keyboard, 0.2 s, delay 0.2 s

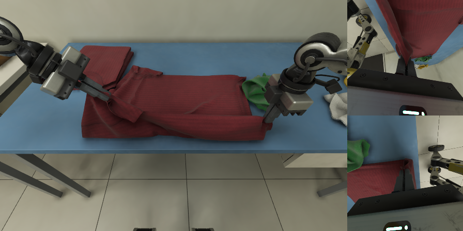R 289 369 301, 0 100 -1, 5 -1 -100, 3. L -187 290 315, 62 78 10, 29 -35 89, 3. Base. Head 0 50. Camera 1270, 0 77 64, 100 0 0

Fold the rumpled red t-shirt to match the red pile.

R> d1 f10 w12 e1 x2 L> d1 f13 w29 k3 q3 j2 x3
